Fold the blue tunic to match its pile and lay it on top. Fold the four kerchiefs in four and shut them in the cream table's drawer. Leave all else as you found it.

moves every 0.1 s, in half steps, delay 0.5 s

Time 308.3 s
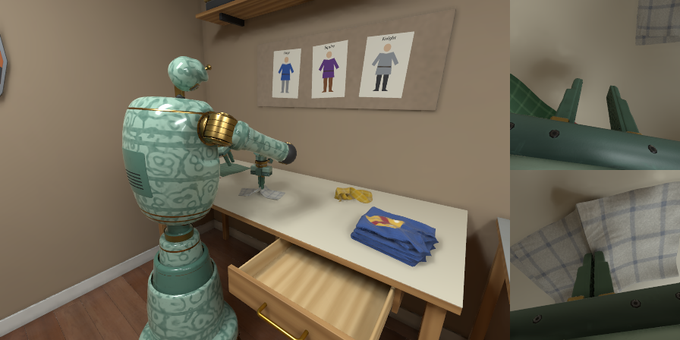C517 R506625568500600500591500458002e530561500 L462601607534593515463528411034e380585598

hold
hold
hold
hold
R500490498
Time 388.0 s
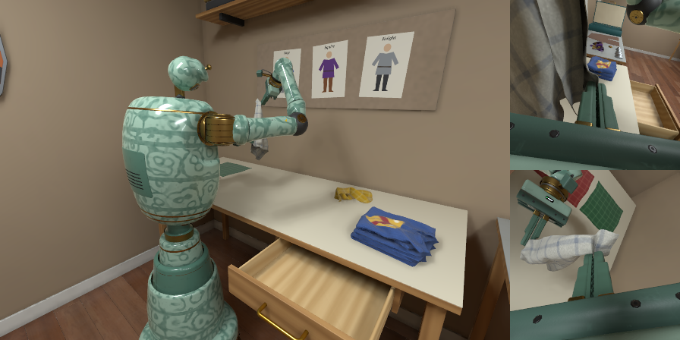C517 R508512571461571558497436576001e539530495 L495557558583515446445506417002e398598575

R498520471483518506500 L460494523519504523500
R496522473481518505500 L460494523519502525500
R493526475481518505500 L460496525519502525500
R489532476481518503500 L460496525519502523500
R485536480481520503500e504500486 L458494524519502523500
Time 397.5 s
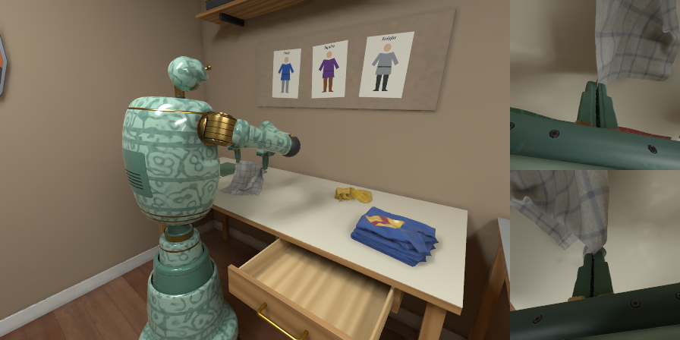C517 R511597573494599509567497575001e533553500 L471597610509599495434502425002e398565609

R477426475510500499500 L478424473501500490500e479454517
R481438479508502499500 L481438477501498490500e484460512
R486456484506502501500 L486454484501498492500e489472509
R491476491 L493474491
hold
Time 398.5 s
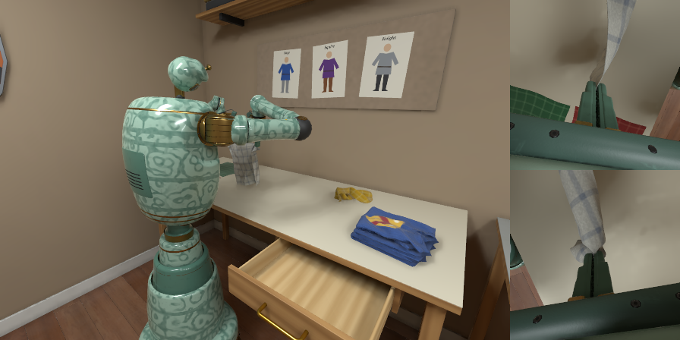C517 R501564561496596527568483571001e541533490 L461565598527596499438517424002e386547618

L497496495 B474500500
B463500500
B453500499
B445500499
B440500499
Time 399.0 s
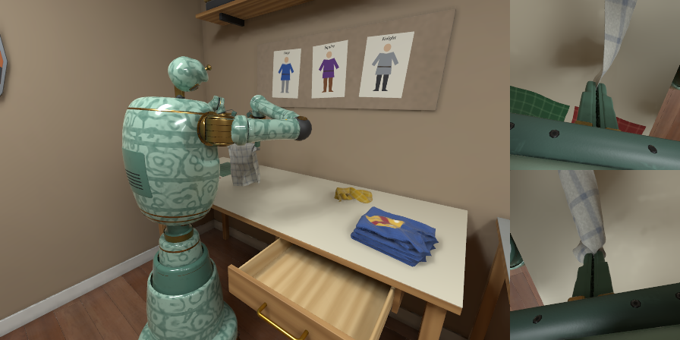C517 R500565561496596526568483571001e541533489 L461565597527596499438516424002e385546618

B437500500
B437500500
B439500499
B441501499
B448501500
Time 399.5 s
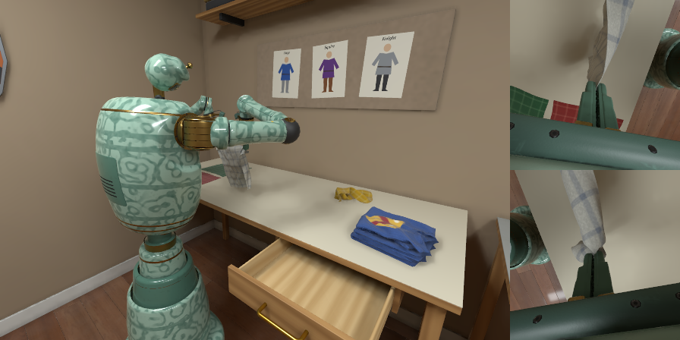C517 R482564539496596527568483571001e522533467 L442565576527596499437516424002e367546596

B457500500
B467500500
B478500500
B490500500
hold
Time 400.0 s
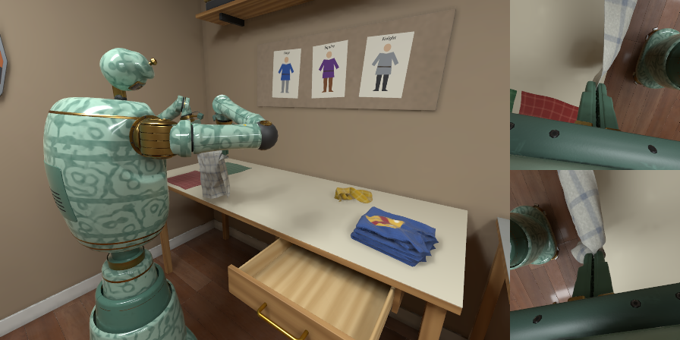C517 R460564514496596527568483571001e500533443 L420564551527596499437517424002e345546572

hold
hold
hold
R498500498 L498500498
R500518500498500500500 L498518500500500502500
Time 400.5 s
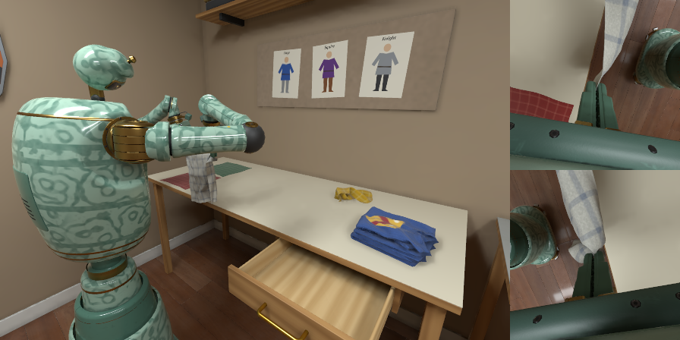C517 R453564506496596527568483571001e494533435 L413564543527596499437517424002e338546564

R500540500496500499500 L498538500499500504500
R498560498494500501500 L498560500499500506500
R498576498492498501500 L498578498499502508500
R498586498490498501500 L498586498501502510500e501560482
R498586498490498501500 L496586499501500510500e499560478
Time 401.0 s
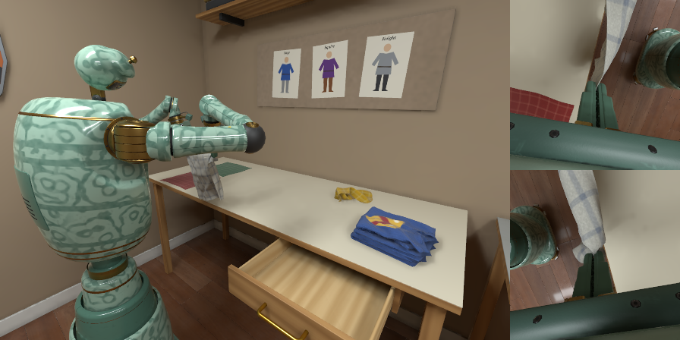C517 R453566507496596526568484571001e494534435 L414566543526596499437516424002e338547564

R498586498490498501500 L496586499499500510500e497556475
R498584498492500499500 L496584499499500508500
R498584498492500499500 L496586499501500508500
R498584498492498501500e482554501 L498584500501502508500
R498584498492498501500e477554503 L498584500499502510500
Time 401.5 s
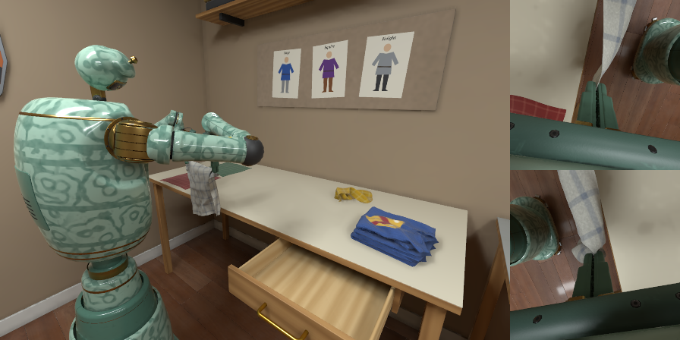C517 R453585507495598519568489573001e492543436 L413585543519598497436511424002e338557561

R498582498490500499500 L496582497499500508500
R498564498492500499500 L496564497501500506500
R498546498 L498546500501500504500
R500524498498498500500 L500524500e504516486
L498506498500500500500e501510492
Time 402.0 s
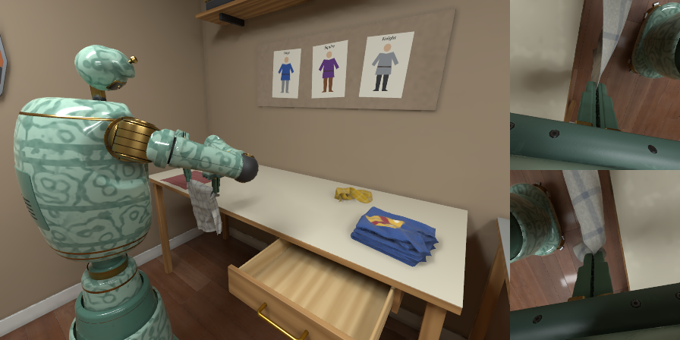C517 R453609506495599510566496575001e488558436 L413609543510599496434504425002e338572554

L498498500
hold
hold
hold
hold
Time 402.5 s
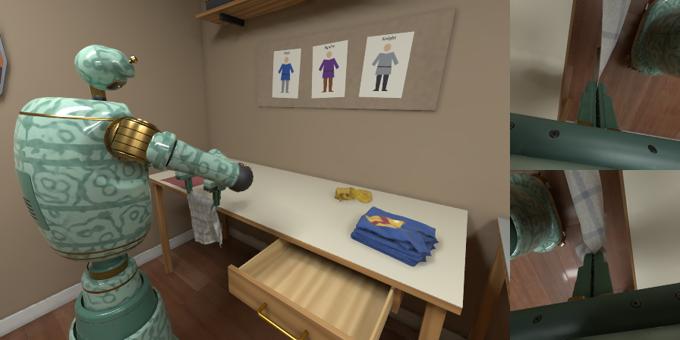C517 R453622506495600504566500575001e484566437 L412622543506600496434501425002e338580548

R500498500 L500498500
hold
hold
hold
hold
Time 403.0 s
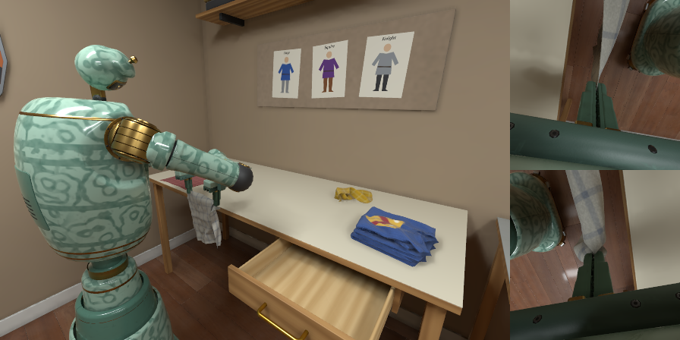C517 R453622506495600504566500575001e484566437 L412622543506600496434501425002e338580548

hold
hold
hold
hold
hold
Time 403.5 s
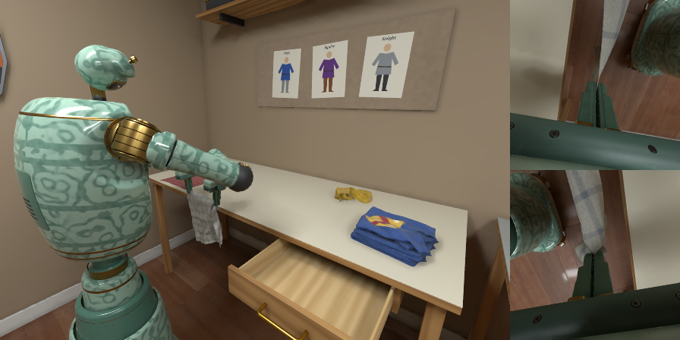C517 R453622506495600504566500575001e484566437 L412622543506600496434501425002e338580548

B501500500
B503500500
B505500500
B507500500
B509500500
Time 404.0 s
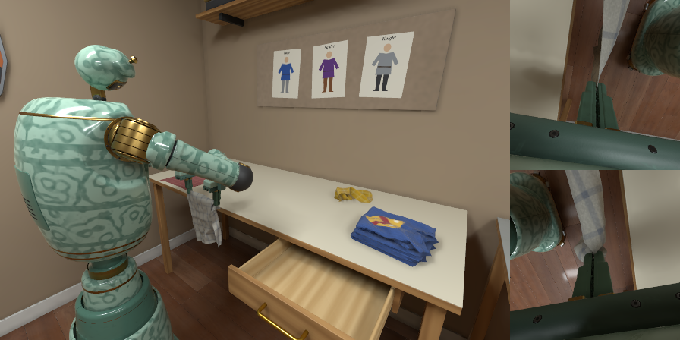C517 R453622506495600504566500575001e484566437 L412622543506600496434501425002e338580548

B511500500
B513500500
B515499500
B517499499
B518500499
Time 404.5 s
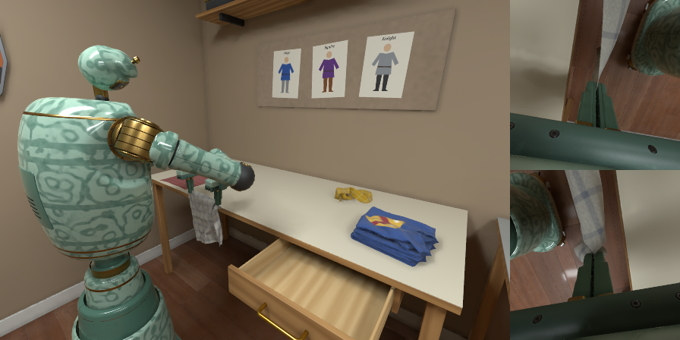C517 R455622508495600504566500575001e485566439 L414622545506600496434501425002e339580549

B520500500
B521500500
B523500500
B524499500
B525499500
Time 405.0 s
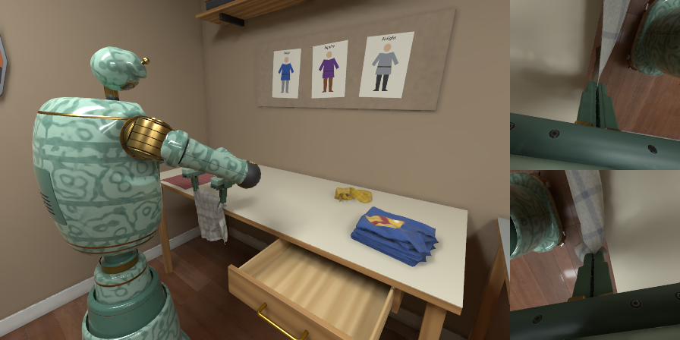C517 R460622514495600504566500575001e490566444 L420622551506600496434501425002e345580555

B526500499
B526500499
B526500500
B527499500
B528499500
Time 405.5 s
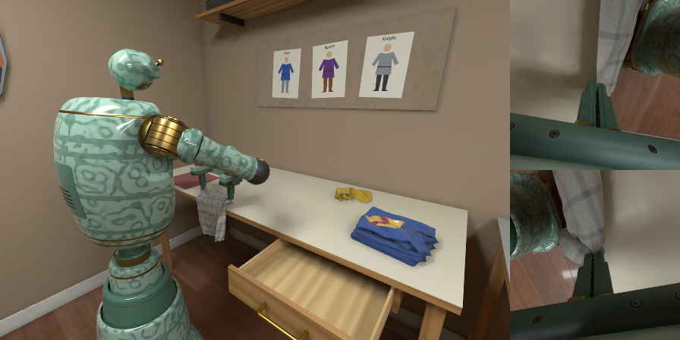C517 R469622523495600504566500575001e498566453 L428622560506600496434501425002e353580564

B527500500
B527500499
B527499499
B526499500
B525500500
